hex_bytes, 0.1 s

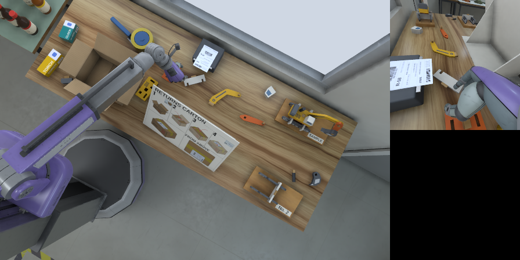R -47 1367 426, 27 89 36, 42 22 -88, 21, tips 15 20 123, 15 76 123, 6 37 87, -9 31 78, -18 32 70. Base. Camera 1416, 1 99 10, 100 -1 0

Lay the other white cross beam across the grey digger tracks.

8008008008008008005DF8037B87F580384B7EF800800800800800800800800800800800800
